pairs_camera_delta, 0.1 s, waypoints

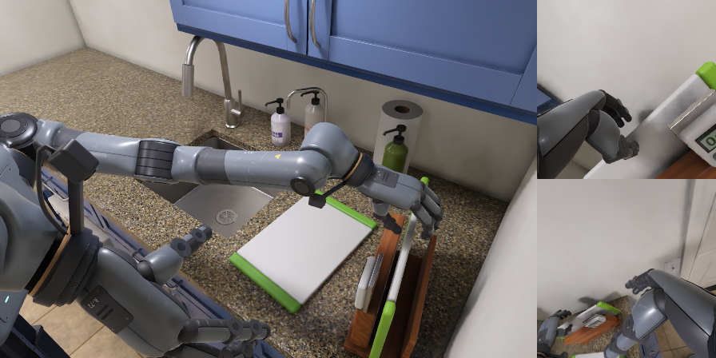R -45 109 373, 59 -1 81, 48 81 -34, 96, tips 17 -13 122, 29 106 124, 6 107 125, -18 107 121. L 260 91 655, 47 71 52, -77 4 64, 36, tips 17 -21 123, 26 -73 124, 6 -73 124, -15 -72 121. Camera 764, -5 -76 -65

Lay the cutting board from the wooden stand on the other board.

R: position x=+0 y=-1 z=+0 | L: position x=+1 y=+15 z=+12 rotation rx=+0.0 ry=+0.1 rz=-0.1 grip=-6 thumb thumb_x=+0 thumb_y=-3 thumb_z=+0 index index_x=+0 index_y=+4 index_z=+0 middle middle_x=+0 middle_y=+4 middle_z=+0 ring ring_x=+0 ring_y=+5 ring_z=+0
